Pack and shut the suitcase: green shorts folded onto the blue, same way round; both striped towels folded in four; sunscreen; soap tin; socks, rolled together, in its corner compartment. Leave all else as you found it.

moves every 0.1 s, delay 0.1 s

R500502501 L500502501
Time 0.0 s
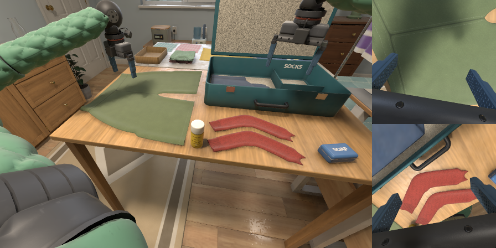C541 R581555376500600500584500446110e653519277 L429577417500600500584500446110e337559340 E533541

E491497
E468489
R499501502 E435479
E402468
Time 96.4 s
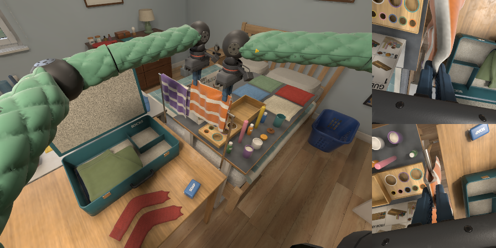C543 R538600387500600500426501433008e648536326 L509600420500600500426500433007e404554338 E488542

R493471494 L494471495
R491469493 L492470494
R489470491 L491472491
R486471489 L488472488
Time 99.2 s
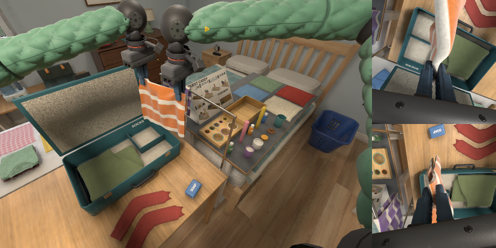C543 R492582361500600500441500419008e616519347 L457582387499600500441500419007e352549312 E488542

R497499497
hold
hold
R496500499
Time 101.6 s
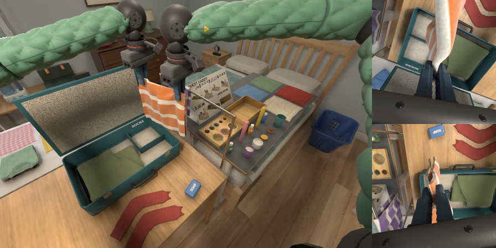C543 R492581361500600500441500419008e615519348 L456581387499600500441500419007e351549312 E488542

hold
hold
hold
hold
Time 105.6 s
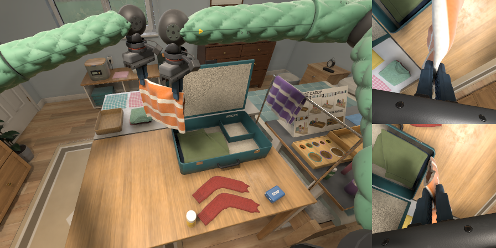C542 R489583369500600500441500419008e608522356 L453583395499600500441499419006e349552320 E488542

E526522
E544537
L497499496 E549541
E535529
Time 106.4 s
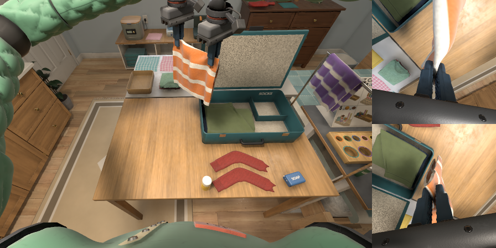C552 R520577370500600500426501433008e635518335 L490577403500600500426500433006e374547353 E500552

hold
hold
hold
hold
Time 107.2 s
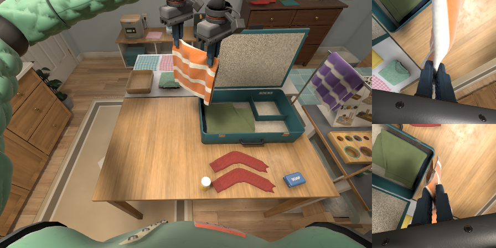C552 R518578368500600500425500433008e632517333 L489578401499600500425500433006e371547350 E500552

hold
hold
hold
hold
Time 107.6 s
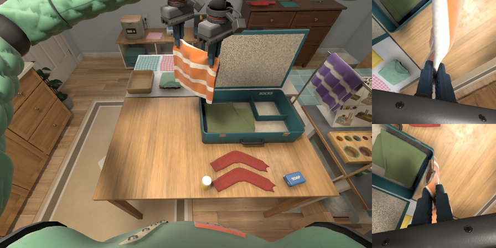C552 R519577369500600500425500433008e635517334 L490577402500600500426500433006e373547352 E500552

R500502501 L499502500500499500500
R496507503500496500500 L491507499500496500500
R491513506500491500500 L481513497500492500500
R487517507500489500500 L474517496500489499500
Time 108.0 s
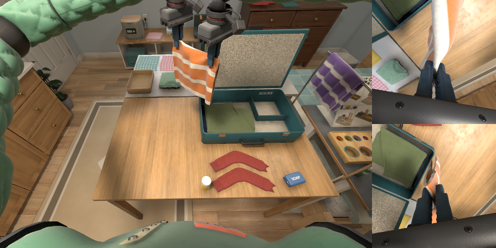C552 R518580371500600500428500430008e633518334 L487580402499600500428500430006e371548351 E500552

R485519508501488499500 L472519495500488499500
R484520508501487499500 L472520494500487499500
R485522509500487500500 L473521493500487500500
R486524511500487500500 L474525493500487500500e495507497
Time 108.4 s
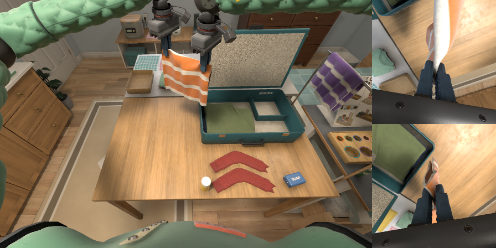C552 R512588374500600500443500418008e628523338 L476588400500600500443500418006e361553344 E500552

R487527513501487500500e502516502 L476527495500486500500e496508496
R486530515500486500500 L476529496500486500500
R485531515500486501500 L477531496500487500500
R485535515500488501500 L477536497500487500500
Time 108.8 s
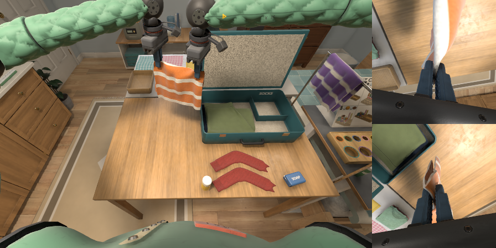C552 R508600382501600500461500408008e624529346 L467600399500600500460500408006e355558341 E500552

R485535514500489500500 L479535497500488500500
R485535512500489500500 L480535496500489500500
R484536511501490500500e495518505 L481536495500490500500
R484535509501491500500e493516505 L481535495500491500500
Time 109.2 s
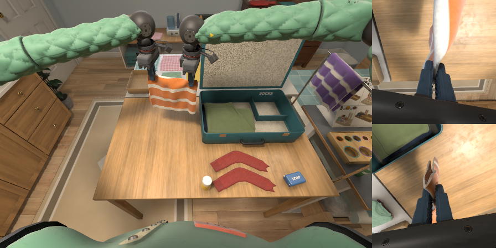C552 R501615387500600500477500403008e617538350 L458615397500600500477500403006e347565334 E500552

R484535508501491500500e493518505 L481536495500491500500e495512494
R485534507500492500500e496520503 L483534495500492500500e498511496
R486533506500493500500e496519503 L486534495500493500500e499512497
R489534506501494500500 L487534495500493500500
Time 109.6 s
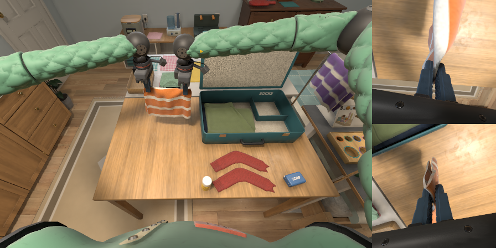C552 R495631391500600500490500401007e609546354 L451631395500600500490500401006e342572328 E500552

R490534506501494500500 L488533497501494500500
R491532505500495500500 L491531498501495500500
R492529505500496500500 L492530498500496500500
R493529504500497500500 L493529499500497500500
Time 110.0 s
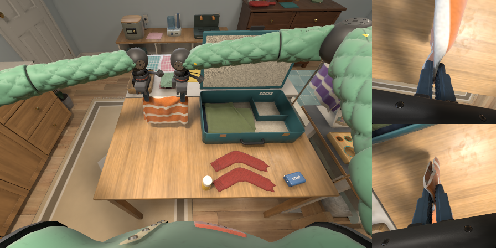C552 R492645394500600500498500400007e604554357 L447644394500600501498501400006e341578326 E500552

R493524502501497500500 L493525499500497499500
R495515501 L495515499
hold
hold
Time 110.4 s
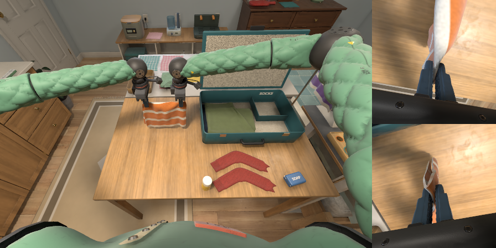C552 R490653394500600501501501400007e601560358 L445653393500600500502500400006e340582323 E500552

hold
R499501500 L499501500
hold
R500502501 L499502501
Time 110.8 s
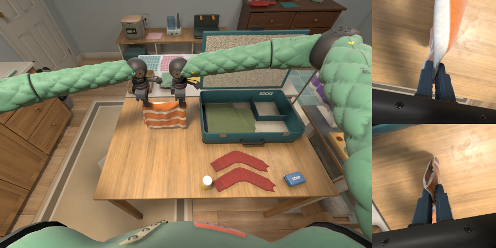C552 R490653394500600501501501400007e601560358 L445653394500600500501500400006e340582323 E500552

R500502502 L499502503
R500502503 L499502503
L499502501
hold
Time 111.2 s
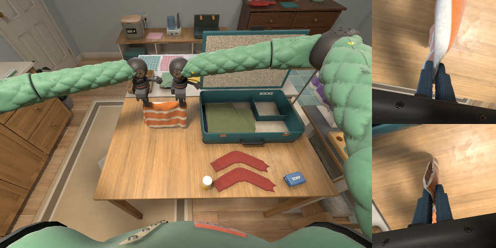C552 R490653395500600501501501400007e601560358 L445653394500600500502500400006e340582324 E500552

hold
R499501500
hold
hold
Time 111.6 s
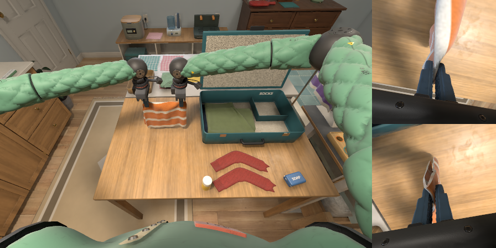C552 R490653395500600501501501400007e601561358 L445653394500600500501500400006e340582324 E500552

R499501500
hold
hold
hold
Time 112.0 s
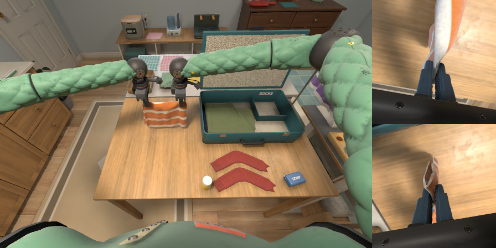C552 R490653395500600501501501400007e601561358 L445653394500600500501500400006e340582324 E500552

hold
R500506495502500500500 L499506495503500500500
R500510489505500500500 L498510489506500500500e498500498
R500512485507500500500e513500495 L497513485507500500500
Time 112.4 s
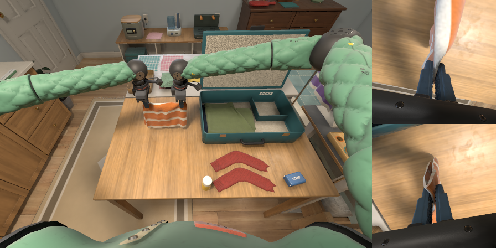C552 R490655393500600503501503400007e601561358 L445655393500600503501503400006e340583323 E500552

R501513484508500500500e513499495 L497513484508500500500
R501514483508500500500 L498515483508500500500
R500515483508500500500 L498515483508500500500
R500516483508500500500 L499516482508500500500
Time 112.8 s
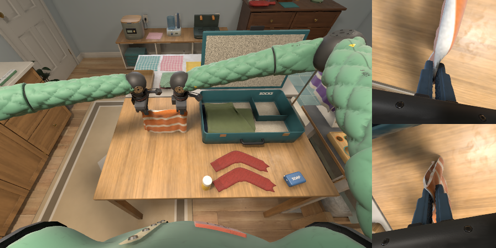C552 R491660387500599515501515401007e603561358 L444660386500599515501515401006e335584318 E500552

R500517482507500500500 L499517482507500500500
R500518480507500500500 L499518481507500500500
R499517480508500500500 L499517480508500500500
R499517480508500500500 L499518479508500500500
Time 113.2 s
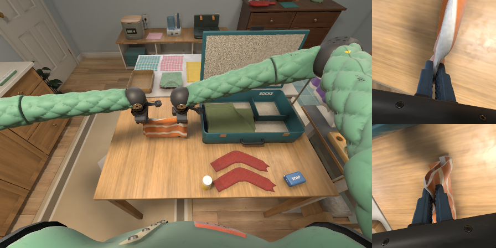C552 R491667378500596526501526404007e604566357 L445667378499596526501526404006e332588313 E500552

R499518480508500500500 L499518480508500500500
R499519480508500500500e505514496 L499519480508500500500
R499519480507500500500e504514496 L499519481507500500500
R499520481506500500500e504518495 L499520481507500500500
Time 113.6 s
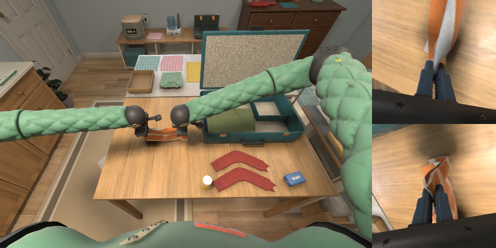C552 R491674369499593538501538407007e604572357 L445674368499593538501538407006e329593307 E500552

R499521481506500500500e503519495 L500521480507500499500
R500521481506500500500e502518495 L499520482506500499500
R499519482506500500500 L499520482506500500500
R499520481506500500500 L499521481506500500500
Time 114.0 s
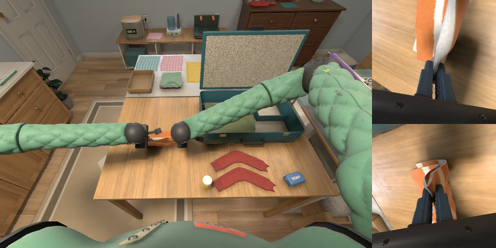C552 R492683361499589546501546411007e602580356 L445683360500589546501546411006e328598302 E500552

R499519482506500500500 L499520482506500500500
R500519483506500499500 L499519483506500500500e505514497
R500519483505500499500 L499519482505500500500
R499517484504500500500 L499517484504500500500
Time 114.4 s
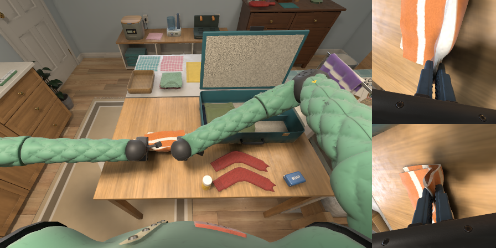C552 R492691352499584554501554416007e599590355 L445691352499584554501554416006e328604297 E500552

R499517484504500500500 L499517484504500500500
R499516485504500500500e499513496 L500516485504500500500
R499515485504500500500e495508499 L500515486504500500500
R499514487503500500500e483493508 L499514487503500500500
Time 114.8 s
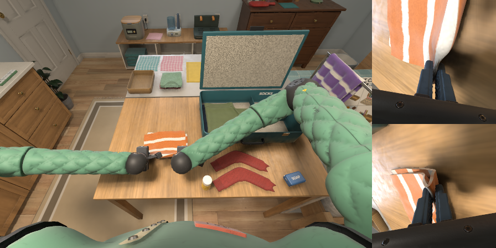C552 R492697345499581559501559419007e596598353 L445697344499581559501559419006e328609293 E500552

R499512490503500500500e474482514 L498512489503500500500
R499507495e484484510 L498508494
L499504499
hold
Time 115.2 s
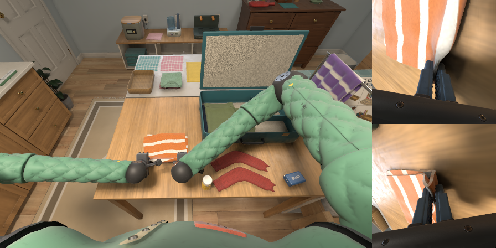C552 R492701341499578562501562422007e586594358 L445701340499578562501562422006e329612291 E500552

hold
R500501501500500500513 L500501501500500500514
hold
hold
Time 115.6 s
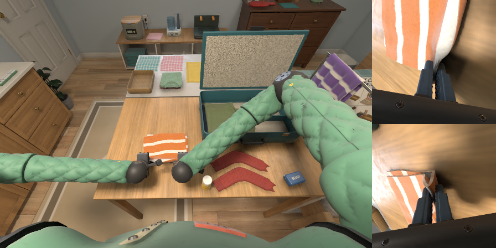C552 R492701341499578562501562422009e585593358 L445701340499579562501562421006e328613291 E500552

L498502501
R499502501500500500508 L498502501500500500508
R499502501
R499501500 L500501500
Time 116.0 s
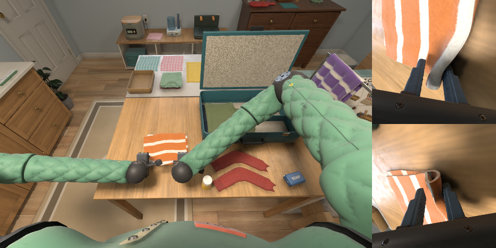C552 R492701341499578562501562422028e585593358 L445701340499578562501562422028e329613291 E500552

R499498495 L500498495
R499495490499500499504 L499495491500500500504
R499491488498500499500 L499492488499500500500
R499488488497500500507 L499489487497500499507
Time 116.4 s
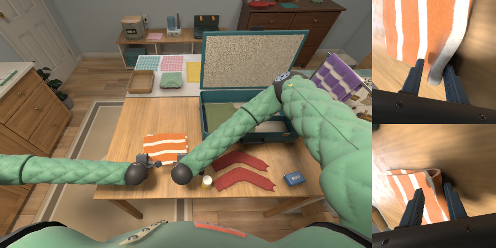C552 R492699338499579561501561421032e585594357 L445699337499579562501562421032e328612290 E500552

R499485489494500500500 L499485488493500499500
R499482489491500500507 L499482490490500500507
R499480492489500500500e516479502 L500480492489500500500e500488512
R500481494490500500504e515478502 L499481494490500500504
